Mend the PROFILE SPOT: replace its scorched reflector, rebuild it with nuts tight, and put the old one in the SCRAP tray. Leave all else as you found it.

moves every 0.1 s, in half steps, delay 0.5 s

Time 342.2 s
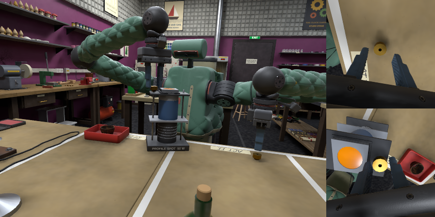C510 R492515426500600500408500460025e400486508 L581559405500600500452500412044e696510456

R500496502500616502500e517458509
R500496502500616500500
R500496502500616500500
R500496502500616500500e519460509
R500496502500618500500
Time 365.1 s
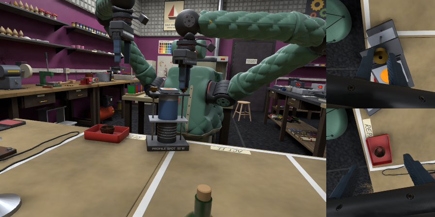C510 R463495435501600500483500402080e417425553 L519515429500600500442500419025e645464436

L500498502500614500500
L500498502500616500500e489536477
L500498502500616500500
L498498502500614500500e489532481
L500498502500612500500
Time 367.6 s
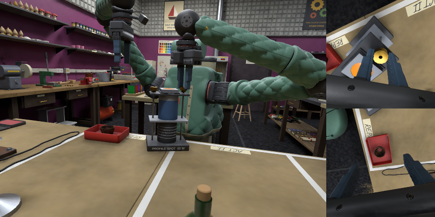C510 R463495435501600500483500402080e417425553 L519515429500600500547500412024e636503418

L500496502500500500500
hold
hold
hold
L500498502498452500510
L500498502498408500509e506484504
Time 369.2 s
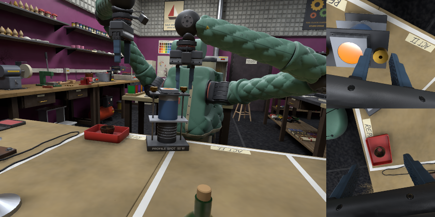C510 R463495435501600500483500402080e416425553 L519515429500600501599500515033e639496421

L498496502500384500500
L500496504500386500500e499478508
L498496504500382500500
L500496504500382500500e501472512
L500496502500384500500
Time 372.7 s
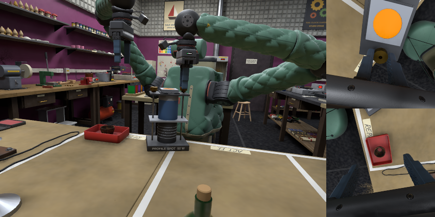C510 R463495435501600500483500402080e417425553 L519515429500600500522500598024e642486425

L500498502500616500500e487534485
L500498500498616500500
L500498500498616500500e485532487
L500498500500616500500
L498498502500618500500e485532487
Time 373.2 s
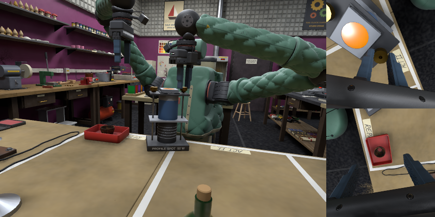C510 R463495435501600500483500402080e417425553 L519515430500600500592500539024e640494422

L498498502498614500500
L498498502498612502500e487526491
L498498502500576502500
L498496502500528500500
hold
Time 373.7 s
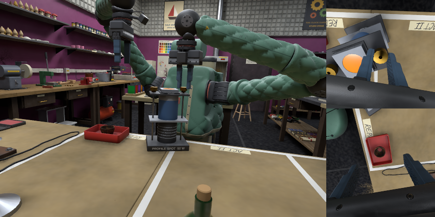C510 R463495435501600500483500402080e417425553 L519515429500600500572500431024e637501419

L498496502500500500500
hold
L498496502500494500510
L498496502500456500509
L498496502498412500500
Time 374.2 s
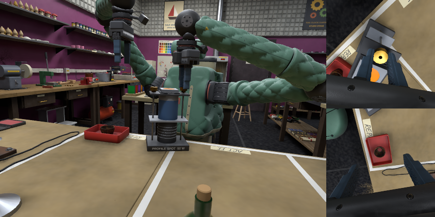C510 R463495435501600500483500402080e417425553 L519515429500600500536500407024e636504418

L498496502498388500500e508478506
L498496504500384500500
L500496504500382500500e507474508
L500498504500384500500
L500496504498384500500e505476508
L498498504500382500500
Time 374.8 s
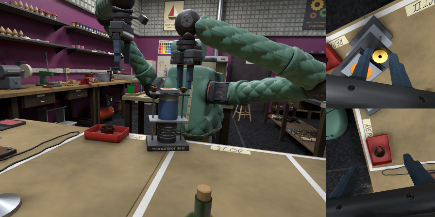C510 R463495435501600500483500402080e417425553 L519515429500600500577500436033e637501419

L498496504500386500500e503476508
L500496502500386500500
L500496502500384500500e503472510
L500496504500384500500
L500496504498384500500
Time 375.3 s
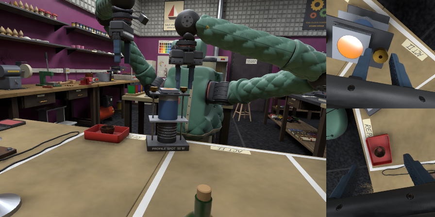C510 R463495435501600500483500402080e417425553 L519515429500600500589500547033e639494422

L500498502500384500500e499478508
L498496502500384500500
L500496504500384500500e499474510
L500496504500384500500
L500496502500384500500e499474512
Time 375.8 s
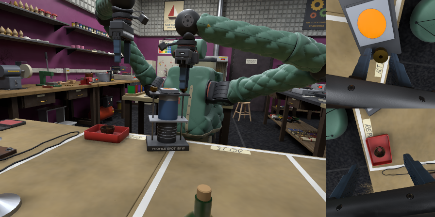C510 R463495435501600500483500402080e417425553 L519515429500600500513500599033e642487425

L498496502500382500500
L498496504500382500500e497468514
L500496504500384500500
L500496504498386500500
L500498504500384500500e495472514
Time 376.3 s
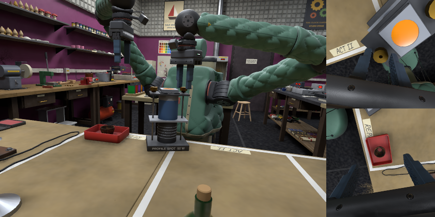C510 R463495435501600500483500402080e416425553 L519515429500600500420500561033e643479428

L498496504500384500500
L498496502500384500500e495466516
L500496502500388500500
L500496504500428500500
L500498504498474500488
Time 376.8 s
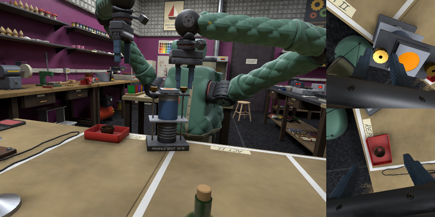C510 R463495435501600500483500402080e417425553 L519515429500600500413500450033e645470433

L500498502498536500500e491512489
L500496502500586500500
L500498502500612500500e490538475
L500498502500618500500
R500496504 L498498504500618500494e488538475
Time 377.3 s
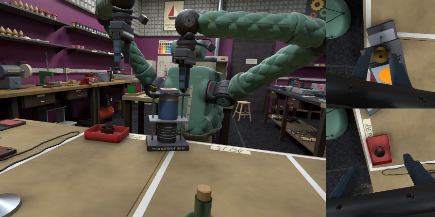C510 R463495435501600500483500402080e417425553 L519515429500600500458500409033e645464437

L498498504500616500500
L498498504500616500500e489536477
L500498504500616500500
L500498504500616500500e489534479
L500498502500616500500
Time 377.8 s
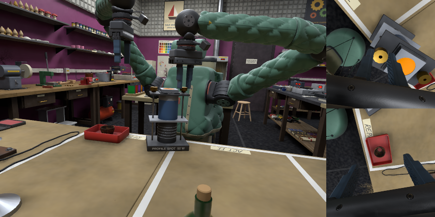C510 R463495435501600500483500402080e417425553 L519515429500600500401500488025e644472432

L500498502500618500500e487534481
L500498502500614500500
L500498502500616500500e487534483
L500498502500616500500
L500498502500614500500e487532483
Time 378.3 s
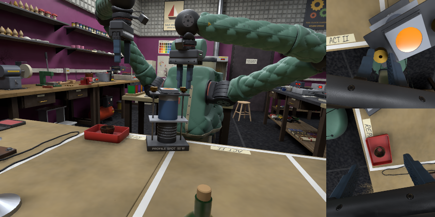C510 R463494435501600500483500402080e417425553 L519515429500600500433500574024e643480428

L500498502500616500500
L500498502500616500500e485530485
L500498502500616500500
L500498502500618500500e485534485
L500498502498616500500
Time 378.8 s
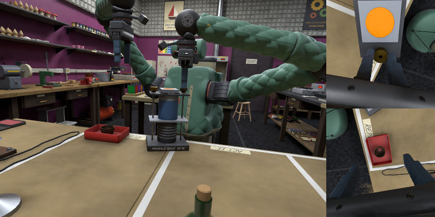C510 R463495435501600500483500402080e417425553 L519515429500600500532500595024e641488424

L500498502498614500500e485530487
L500498502500616500500
L500498502500618500500e485532487
L500498502500618500500
L500498502500616500500e485528489
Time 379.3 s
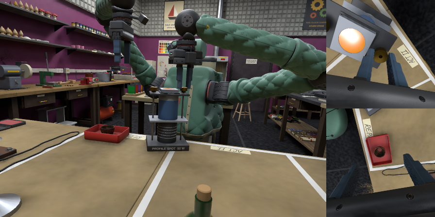C510 R463495435501600500483500402080e417425553 L519515429500600500600500508024e639496421

L500498502500610500500
L500498502500574500500
L500498502500530500500
hold
hold
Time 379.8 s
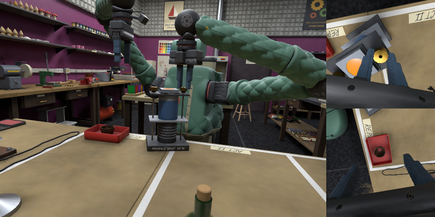C510 R463495435501600500483500402080e417425553 L519515429500600500564500424024e636503418

L500498504500500500500
hold
hold
hold
L500498502500456500510
L500496502500416500509
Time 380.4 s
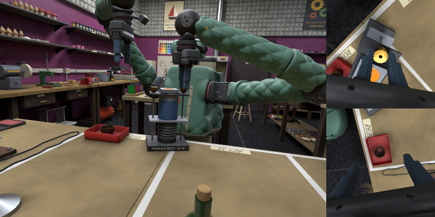C510 R463495435501600500483500402080e417425553 L519515429500600500535500406024e635505417

L500496502500396498500e504476506
L498496504500388498500
L498496504498384500500
L498498504498382500500e505474508
L498496504500382500500
L500494504500382500500
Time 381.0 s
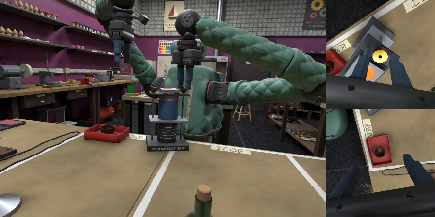C510 R463495435501600500483500402080e417425553 L520515429500600500568501427033e637502418

L500496502500384500500e503478508
L500498502500384500500
L500496504500382500500e503472510
L500496504500384500500
L500496504500382500500
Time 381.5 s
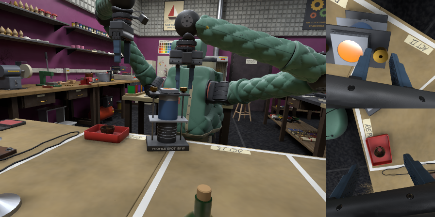C510 R463495435501600500483500402080e417425553 L519515429500600500597500523033e639495421

L498498502500382500500e501478508
L498496502500382500500
L500496504500382500500e501470512
L500498504500384500500
L500496504500384500500
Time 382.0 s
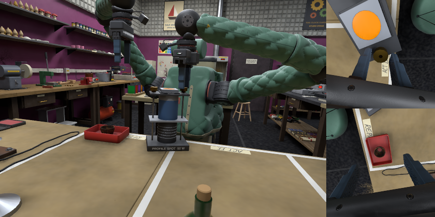C510 R463495435501600500483500402080e417425553 L519515429500600500529500596033e642488424

L500496502500386500500e497476510
L500496502500382500500
L498496504500386500500e497468514
L498496504500384500500
L498496504500382500500
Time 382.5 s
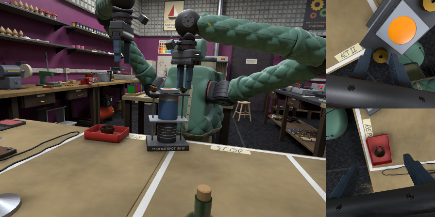C510 R463495435501600500483500402080e416425553 L519515429500600500430500571033e643480428

L500498504500382500500e495470514
L500498502500384500500
L500494502498384500500e495466518
L500496504500418500500
L500496504500466500488
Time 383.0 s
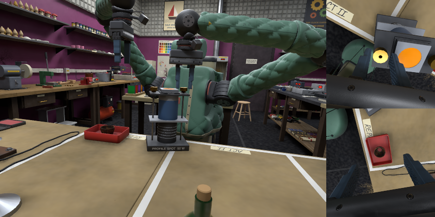C510 R463495435501600500483500402080e416425553 L519515429500600500404500473033e644472432

L500498502500526500500
L498498502500578500500e489526479
L498498502500606500500
L498498502500618500500e490536475
L500498502500618500500
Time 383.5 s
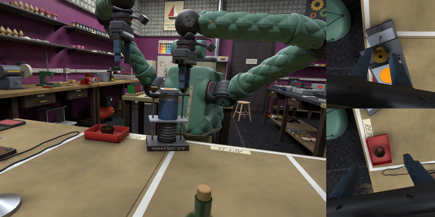C510 R463495435501600500483500402080e417425553 L519515429500600500460500408033e645465436

L500498502498620500494e489538477
L500498502498618500500
L498498504500618500500e487536477
L498498502500618500500
L500498502500616500500e489534481
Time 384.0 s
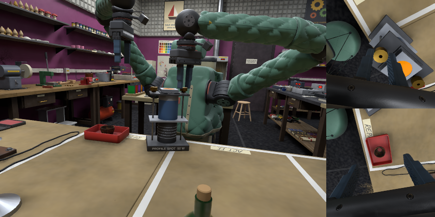C510 R463495435501600500483500402080e417425553 L519515429500600500404500473026e644472432

L500498502500618500500
L500498502500616500500e487532483
L500498502500616500500
L500498502500616500500e487534483
L500498502500616500500
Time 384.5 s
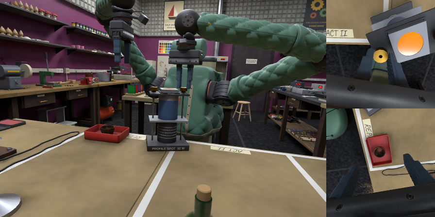C510 R463495435501600500483500402080e417425553 L519515429500600500422500563025e643481427

L500498502500616500500e487534483
L500498502500618500500
L500498502500616500500e487532485
L500498502500616500500
L500498502500614500500e485530487
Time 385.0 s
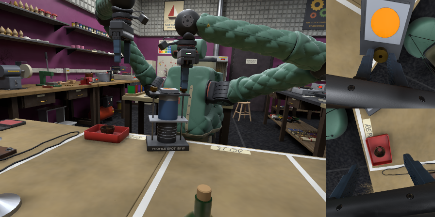C510 R463495435501600500483500402080e417425553 L519515429500600500527500596025e641489424

L500498502498618500500
L500498502498618500500e485530487
L498498502500614500500
L500498502500618500500e485528489
L500498502500616500500
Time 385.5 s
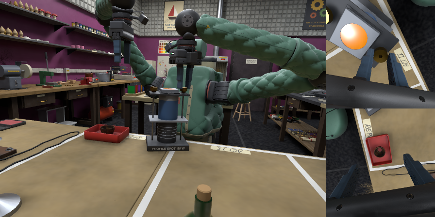C510 R463495435501600500483500402080e417425553 L519515429500600501594500534025e639496421

L500498502500616500500
L500498502500582500500e487524491
L500498502500538502500
hold
L500498502
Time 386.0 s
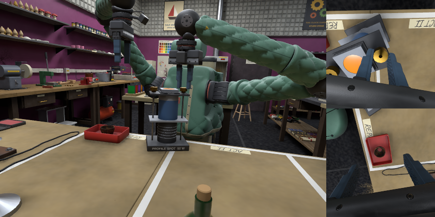C510 R463495435501600500483500402080e417425553 L519515429500600500575500434025e636503418

L500498502500500500500
hold
hold
hold
hold
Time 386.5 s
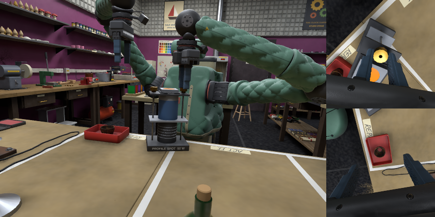C510 R463495435501600500483500402080e417425553 L519515429499600500536501407025e636506417

L500498502498452498510
L500498502498408498508e502482504
L498496502500388498500
L498494504500386500500e506476506
L498496506500384500500
L500496506498386500500e505474508
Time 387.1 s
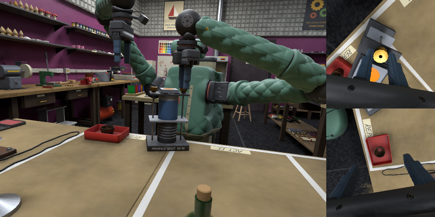C510 R463495435501600500483500402080e417425553 L519515429500600500546500411029e636505417

L500498504500388500500
L500496502500388500500e503476508
L498498502500388500500
L498496502500388500500
L500496504500388500500e503478508
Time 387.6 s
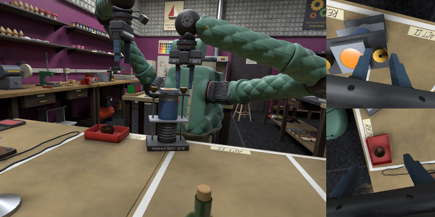C510 R463495435501600500483500402080e416425553 L519515429500600500600500494033e638498420

L500496504500388500500
L500494504500388500500e501478508
L500496502500386500500
L500496502500388500500e501474510
L498498504500390500500
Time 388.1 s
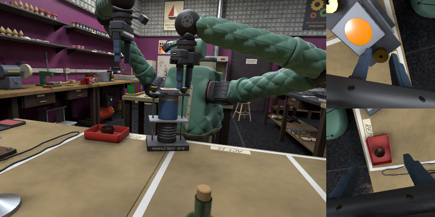C510 R463495435501600500483500402080e416425553 L519515429500600500549500587033e641491423

L498496504500386500500e499472510
L500498502500388500500
L500496502500390500500e499476510
L500498504500388498500
L498496504500386500500e497472512
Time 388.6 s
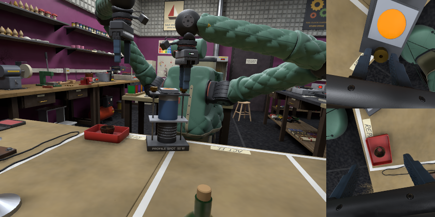C510 R463495435501600500483500402080e416425553 L519515429500600500450500587033e643484426

L498496504500388500500
L500496504498390500500e497472512
L500496502498386500500
L500496502500388500500e497472514
L500496504500394500467
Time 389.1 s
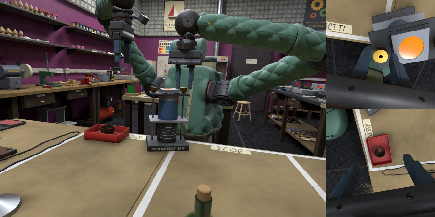C510 R463495435501600500483500402080e416425553 L519515429500600500401500512033e644476430

L500496504500434500500
L498496504500476500500
L498498502500496500500
hold
hold
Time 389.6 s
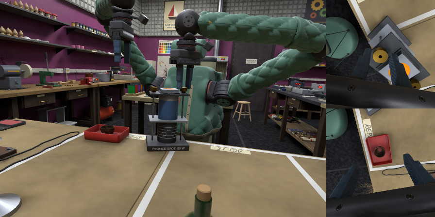C510 R463495435501600500483500402080e416425553 L519515429500600500436500423033e645467435

L500498502500540500500e493514490
L500498502500580500500
L500498502500598500500e491532479
L498498502500600500500
L498498502500602500500
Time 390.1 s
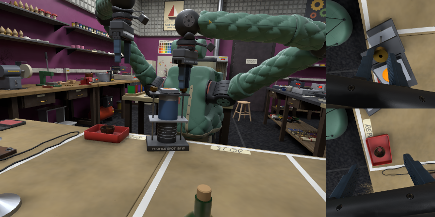C510 R463495435501600500483500402080e416425553 L519515429500600500443500418026e645467435

L498498502500600500500e489532479
L498498502500602500500
L500498502500600500500e491528483
L500498502500600502500
L500498502500600502500
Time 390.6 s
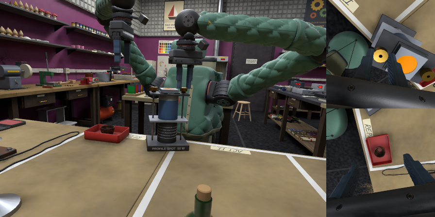C510 R463495435501600500483500402080e417425553 L519515429500600500401500483026e644474431

L500498502500600500500e489530483
L498498502500602500500
L498498504500598500500
L498498502500598502500e489530485
L500498502500600502500
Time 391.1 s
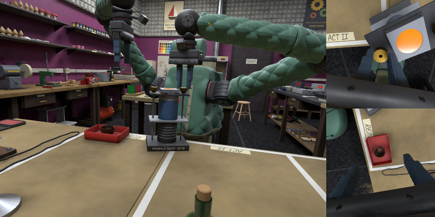C510 R463495435501600500483500402080e416425553 L519515429500600500426500567026e643481427

L500498502500596500500e491526487
L500498502500578500500
L498498502500560500500
L500498502500548500500
L500498502500548500500
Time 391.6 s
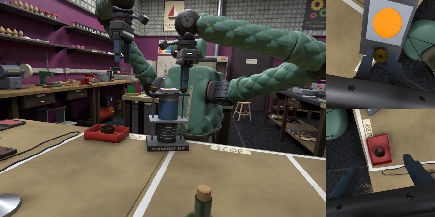C510 R463495435501600500483500402080e417425553 L519515429500600500517500598026e642487424

L500498502500548500500e492512494
L500498502498546500500
L500498502498548500500
L500498502500548500500
L500498502500548500500
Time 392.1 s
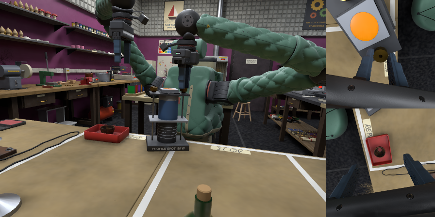C510 R463495435501600500483500402080e417425553 L519515429500600500565500576026e640492422

L498498502500546500500e490512493
L498498504500536500500
L498498504498524500500
L500498504498518500500
L500498504500516500500
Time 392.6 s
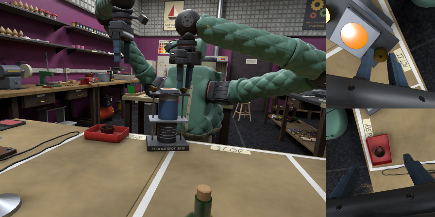C510 R463495435501600500483500402080e417425553 L519515429500600500591500542026e640495421

L500498504500514500500e496500500
L500498504500516500500e500488504
L498496502500528500500e500486504
L500496502500540500500
L500496504500546500500
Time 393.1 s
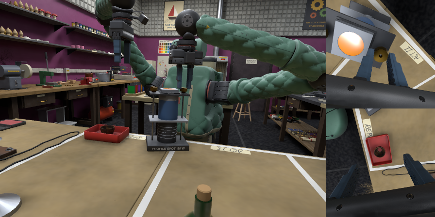C510 R463495435501600500483500402080e416425553 L519515429500600500597500524025e639496421

L500498504500548500500e492514494
L500498502500486500500
hold
hold
hold
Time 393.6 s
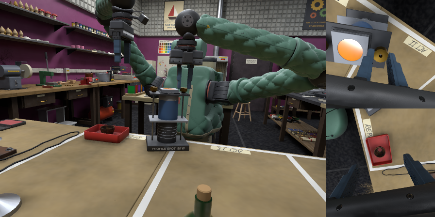C510 R463495435501600500483500402080e416425553 L519515429500600500600500494025e640494421

hold
L500496504500500500518
hold
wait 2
L500488502
L500472502498498500500
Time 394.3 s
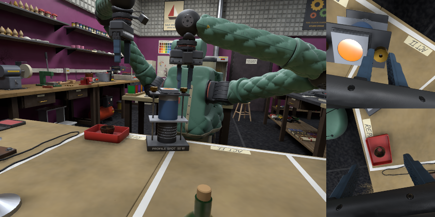C510 R463495435501600500483500402080e417425553 L519515429500600500600500504024e640494422

L508454499498488500500
L523440491500470500500e517460519
L539438482500452500538e534450530
L550444477500440500500e540462531
L554458473500434500500e541482525
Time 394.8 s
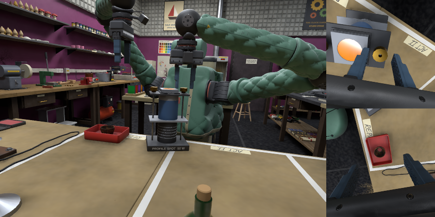C510 R463495435501600500483500402080e416425553 L520513429500600500600500505042e640493422

L556464470500430500500e539492521
L554470471500432498500e535496518
L556474474500430498500e537500518
L552478477498436498500e533500518
L545482479498444500500
